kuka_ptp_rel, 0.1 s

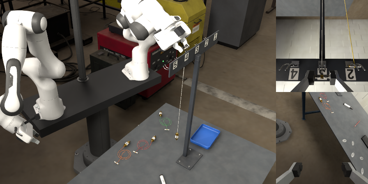R joints -51 1 0 152 59 55 4, 371 -578 164, 47 54 -70, 88 -31 35, 80. L joints 69 34 -60 64 -2 49 39, 763 27 639, 80 16 -58, -20 98 0, 29. Camera 1590 -915 1259, -63 52 -57, 63 77 1

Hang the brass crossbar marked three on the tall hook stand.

L: PTP_REL {A1 -0.96, A2 0.64, A3 0.49, A4 -0.71, A5 0.49, A6 -0.08, A7 -0.19}
L: GRIP(0.0)
